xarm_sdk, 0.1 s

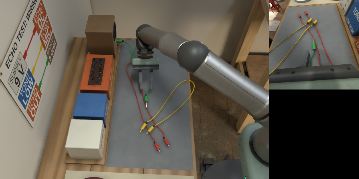R 508 -265 44, -4 72 -70, 100 6 0, 29. Camera 490 458 1013, 5 -59 -81, -100 -6 -3
arm.set_servo_cartesian([507.6, -265.5, 43.5, 179.7, -45.9, 93.8])
arm.set_gripper_position(221)

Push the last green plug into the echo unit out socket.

arm.set_servo_cartesian([506.4, -243.6, 35.5, 179.7, -45.9, 93.9])
arm.set_gripper_position(167)
